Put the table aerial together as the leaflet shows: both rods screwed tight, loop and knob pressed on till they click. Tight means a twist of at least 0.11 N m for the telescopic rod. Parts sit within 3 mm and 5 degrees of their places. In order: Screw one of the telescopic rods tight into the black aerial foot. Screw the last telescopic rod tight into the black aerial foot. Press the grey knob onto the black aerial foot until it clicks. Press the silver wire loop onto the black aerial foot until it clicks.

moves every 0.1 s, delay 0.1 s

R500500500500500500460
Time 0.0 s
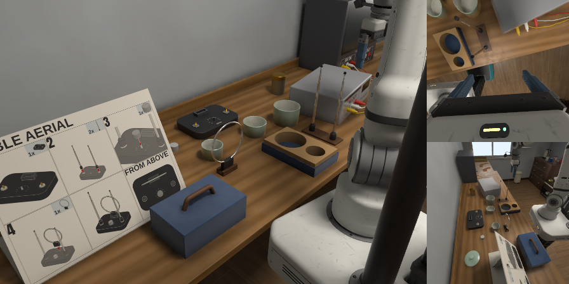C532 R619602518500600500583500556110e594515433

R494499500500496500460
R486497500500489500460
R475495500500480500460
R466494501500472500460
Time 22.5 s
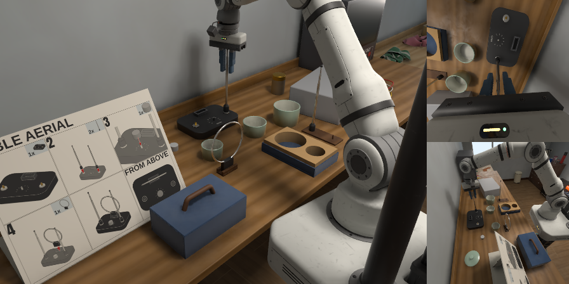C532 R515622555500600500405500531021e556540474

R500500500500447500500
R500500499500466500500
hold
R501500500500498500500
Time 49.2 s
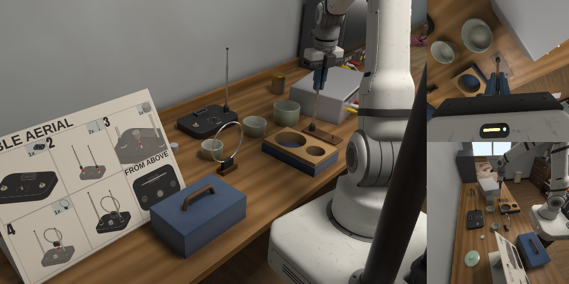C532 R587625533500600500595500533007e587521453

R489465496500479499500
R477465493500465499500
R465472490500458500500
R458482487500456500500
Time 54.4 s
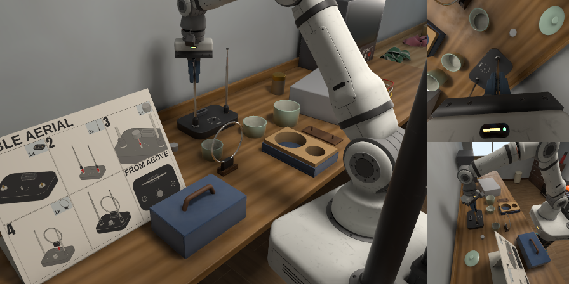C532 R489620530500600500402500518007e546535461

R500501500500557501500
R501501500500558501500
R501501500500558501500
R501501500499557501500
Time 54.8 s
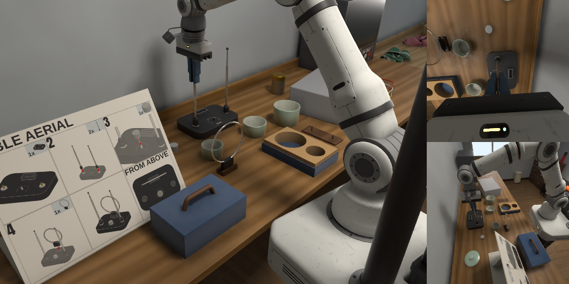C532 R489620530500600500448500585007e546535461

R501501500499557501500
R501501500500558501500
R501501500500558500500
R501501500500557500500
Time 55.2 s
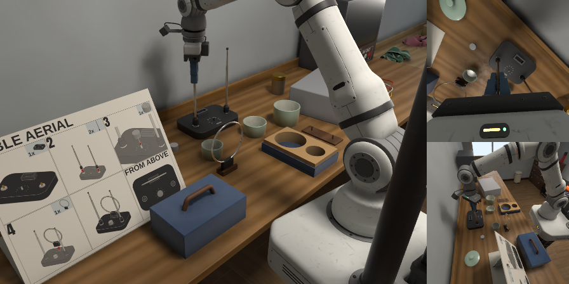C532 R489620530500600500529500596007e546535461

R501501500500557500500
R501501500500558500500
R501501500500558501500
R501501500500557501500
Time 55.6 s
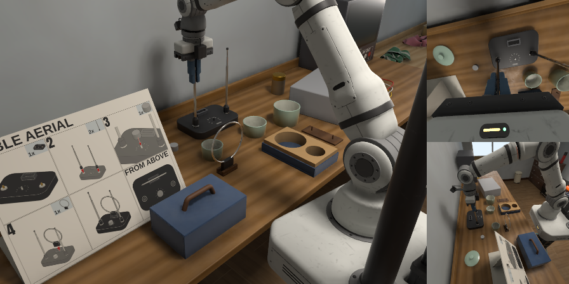C532 R489621530500600500594500533007e546535461

R501501500500557501500
R501501500500558500500
R501501500500558500500
R501501499500557501500
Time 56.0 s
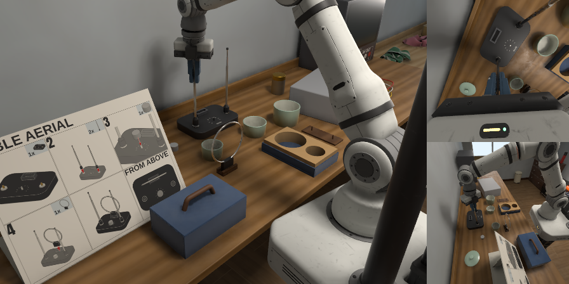C532 R489621530500600501592500461007e546535461

R501501499500557501500
R501501499500557501500
R500501500499558501500
R500501500499558501500
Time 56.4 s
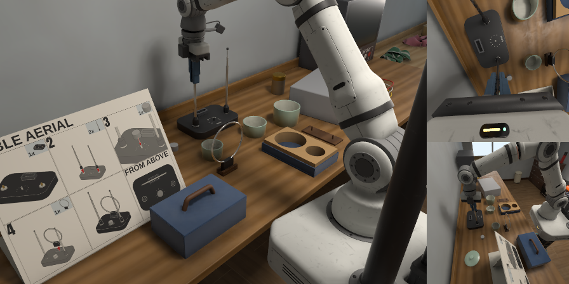C532 R489621530501600501533500406007e546535461

R500501500500557501500
R501501499500557500500
R500501500500554500500
R501501500500535500500
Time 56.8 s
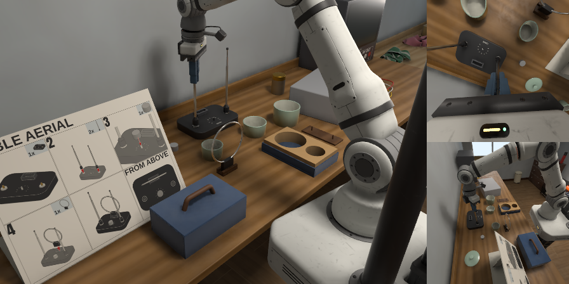C532 R489621530500600500444500417007e546535462

hold
hold
hold
R500501500500500500515
R500501500500500500513
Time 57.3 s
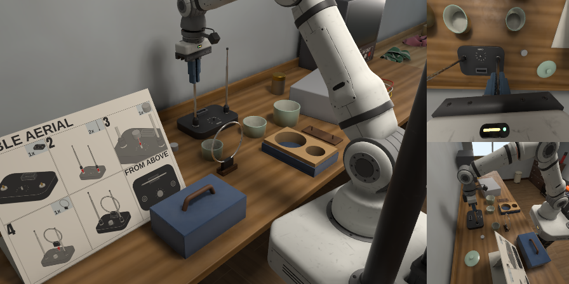C532 R489621530500600500435500424007e546535462

hold
hold
hold
R501499499
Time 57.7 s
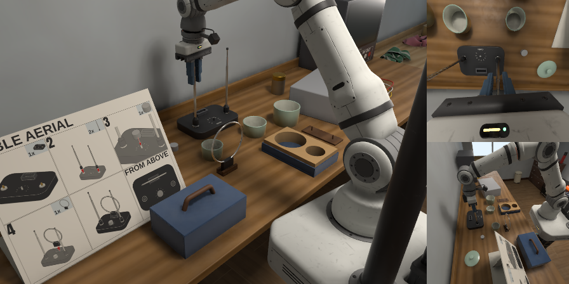C532 R489621530500600500435500424020e546536462

R501499499501487500500
R500499500501465500500
R500500500500449500500
R500500500500443500500
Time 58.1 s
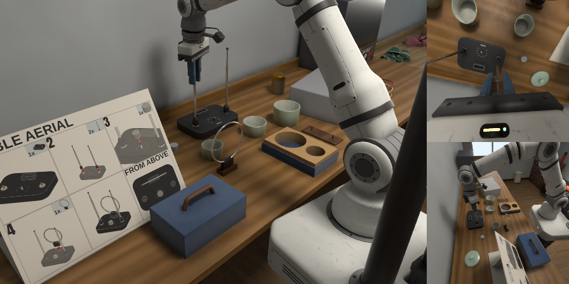C532 R489621530500600500474500404020e546535461

R500500500500442500500
R500499500500442500500
R500500500500442500500
R500500500500443500500
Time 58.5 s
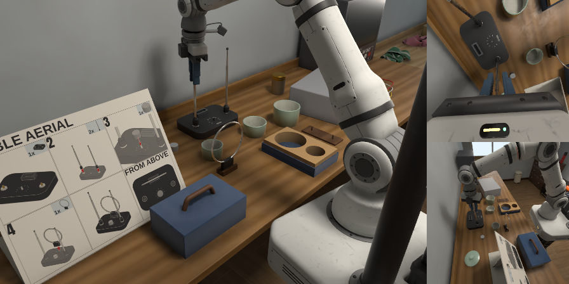C532 R489621530500600500564500423020e546535461

R500500500500443499500
R500499500501442499500
R500500500500442500500
R500499500500442500500
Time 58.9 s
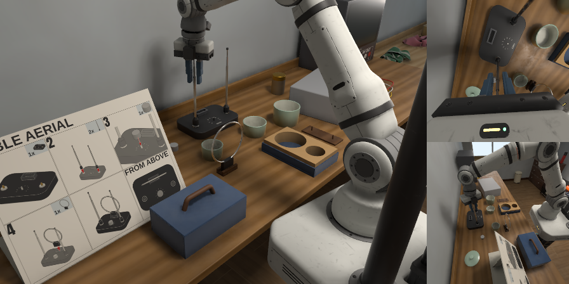C532 R489621530500600500599500487020e546535461

R500500500500442500500
R500500500500443500500
R500500500500443499500
R500500500501442499500
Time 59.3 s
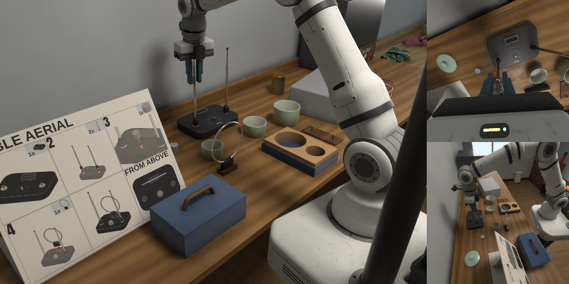C532 R489621530500600500576500565020e546535462

R500500499500442500500
R501499499500442500500
R501499500500442500500
R500500500501443500500
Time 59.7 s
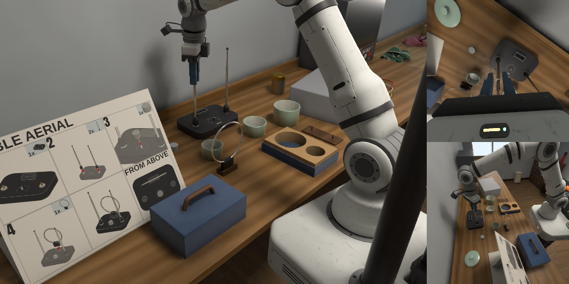C532 R489621530500600500500500600020e546535461

R500500500501443500500
R500500500500442499500
R500500500500442499500
R500500500500442500500
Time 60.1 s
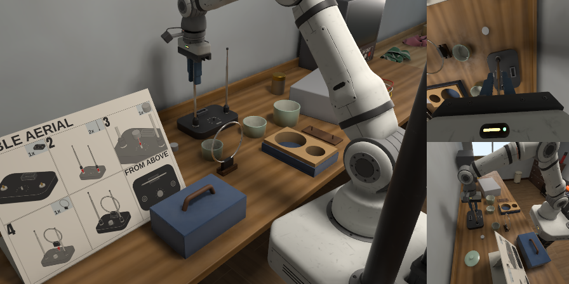C532 R489621530500600500425500566020e546535462

R500499500500443500500
R500499500501443500500
R500500500501442500500
R501500499500442500500
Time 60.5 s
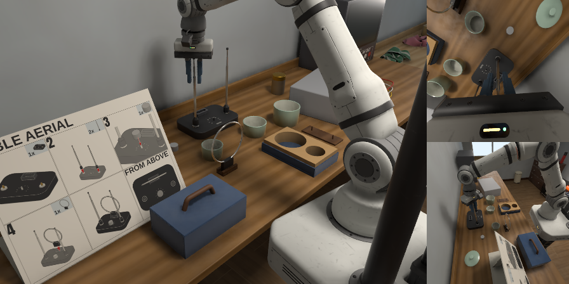C532 R489621530500600500401500488020e546535461

R501500500500455500500
R500500500500478500500
R500500500500494500500
hold
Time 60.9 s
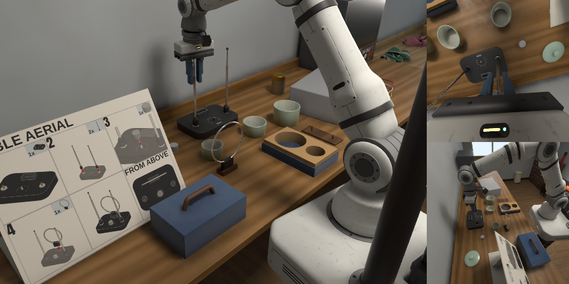C532 R489621530500600500414500449020e546535461

R500499500
hold
hold
hold
R500499500
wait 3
R500500499500500500480
hold
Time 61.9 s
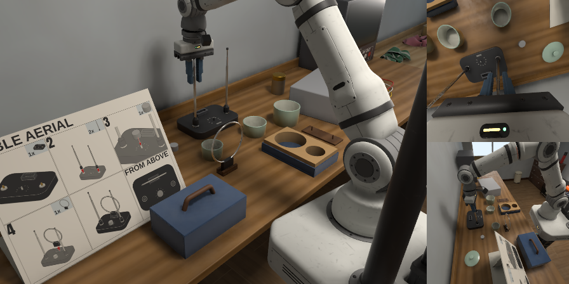C532 R489621530500600500414500449020e546535461

hold
hold
hold
hold
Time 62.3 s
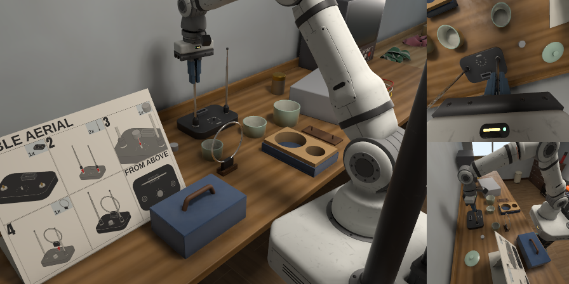C532 R489621530500600500414500449007e546535461

R500500500500513500500
R500500500500535500500
R500500500500551500500
R500500500500557500500
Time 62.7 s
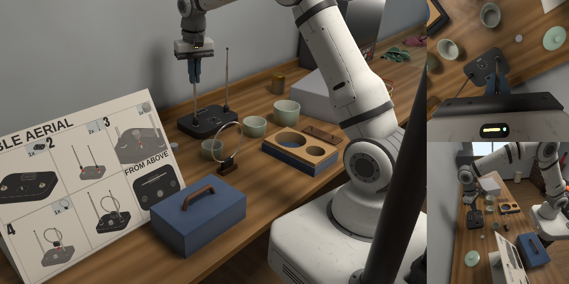C532 R489621530500600500400500501007e546535461

R500500500500558500500
R500500500500558501500
R500500500500558501500
R501500500500558501500
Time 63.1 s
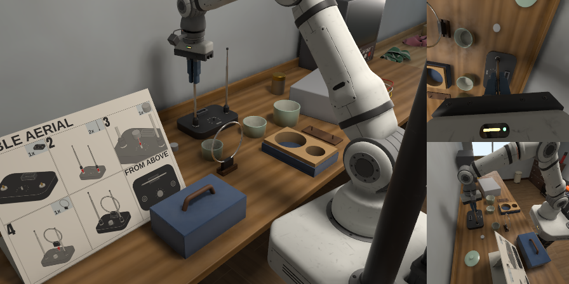C532 R489621530500600500427500569007e546535461

R501500500500557501500
R501500500500557501500
R501500500499558501500
R501500500499558501500
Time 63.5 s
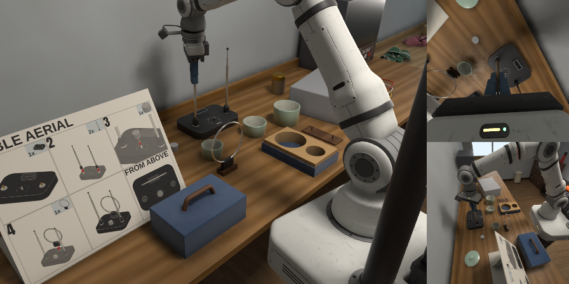C532 R489621530500600500503500600007e546535461

R501500500500558501500
R501500500500558500500
R501500500500558500500
R501500499500558501500
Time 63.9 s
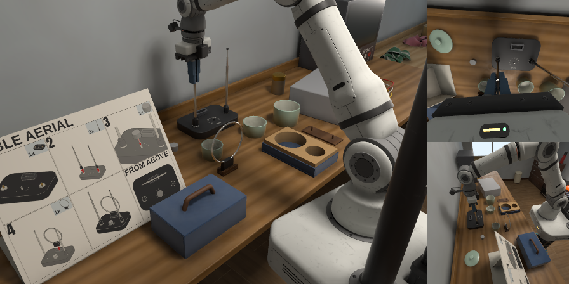C532 R489621530500600500577500563007e546535462

R501500499500558501500
R501500499500557500500
R500500499500557500500
R500500499500558501500
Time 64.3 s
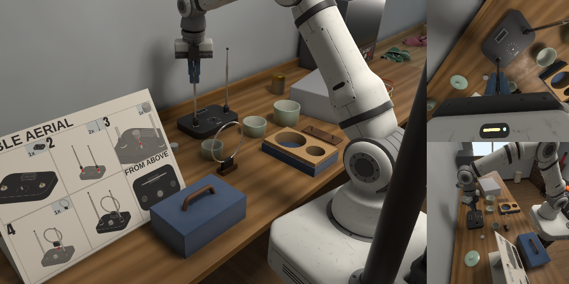C532 R489621530500600500596500474007e546535462

R500500499500558501500
R500500499500558501500
R500500499500558501500
R500500499500558501500
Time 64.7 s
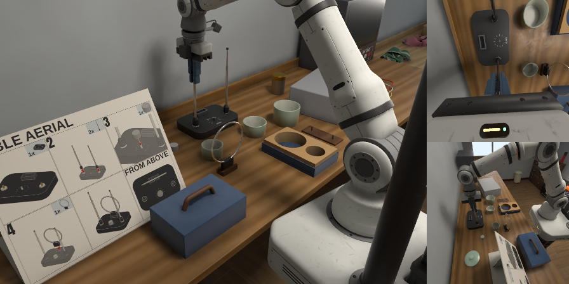C532 R489621530500600500553500415007e546535461

R500500499500557501500
R499500499500557501500
R499500499500558501500
R499500500500558501500
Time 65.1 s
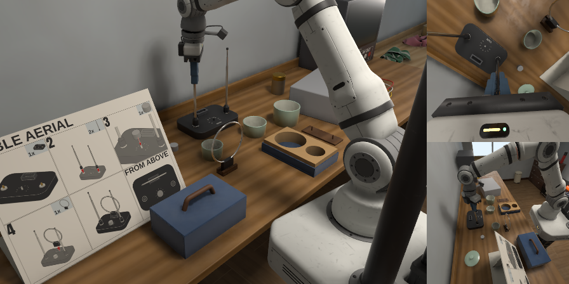C532 R489621530501600500461500408007e546535461

R500500500500545501500
R500500500500523501500
hold
hold
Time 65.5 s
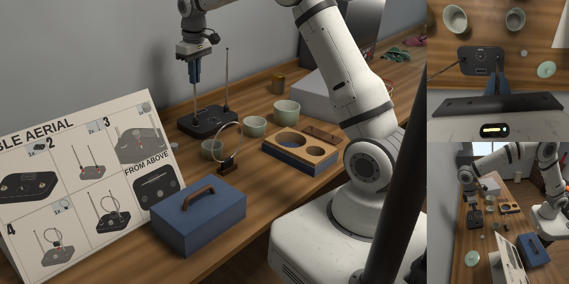C532 R489621530500600500435500424007e546535462

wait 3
R500501500
hold
hold
R500501500501500500515
R500501500501500500513
hold
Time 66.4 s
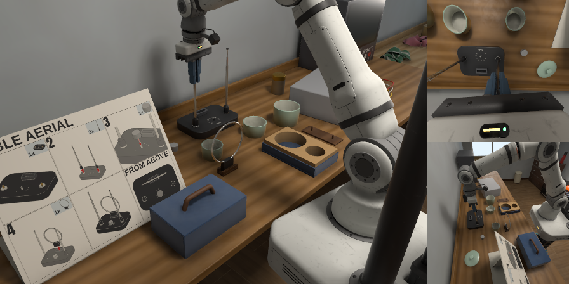C532 R489621530500600500435500424015e546535461

hold
hold
hold
R500500500500487500500
R500500500500465500500
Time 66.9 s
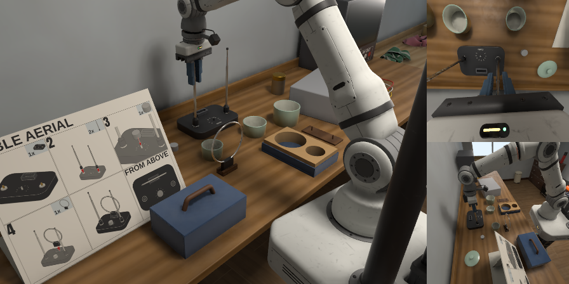C532 R489621530500600500446500416020e546535461

R500499500500448500500
R500499500500443500500
R500500500500442500500
R500500500500442499500
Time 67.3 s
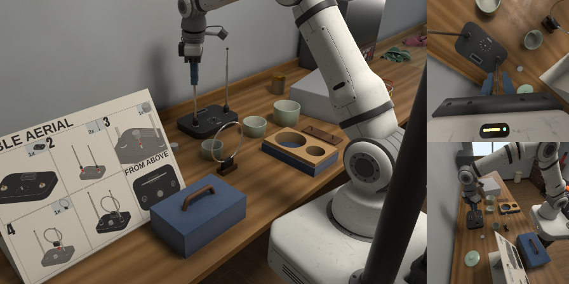C532 R489621530500600500527500404020e546535461

R500500500500443499500
R500500500500443500500
R500500500500442500500
R501499500500442500500
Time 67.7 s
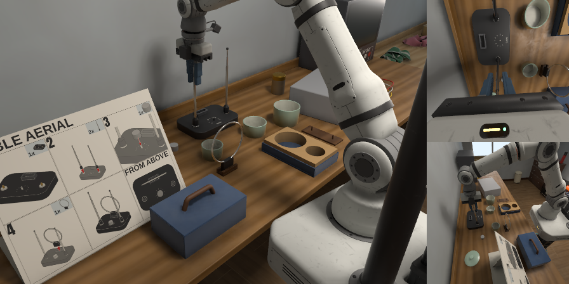C532 R489621530500600500585500447020e546535462

R500499500500442500500
R500500500500442500500
R500500500501443500500
R500500500501443499500
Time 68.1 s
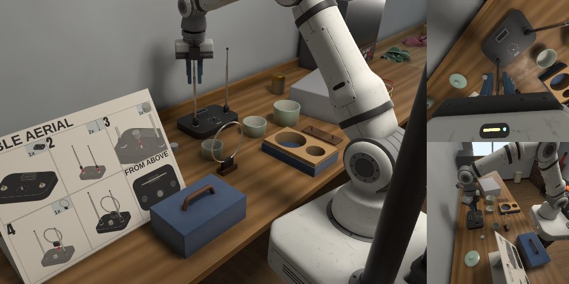C532 R489621530500600500592500538020e546535461

R500499499500442499500
R500500499500442499500
R500500500500442500500
R501500500500442500500
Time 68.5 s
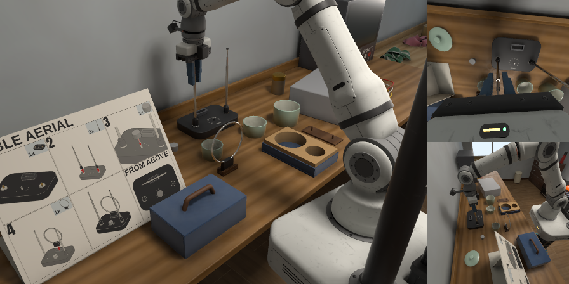C532 R489621530500600500532500595020e546535461

R501500500500443500500
R500500500500443500500
R500499500501442500500
R500499500501442500500
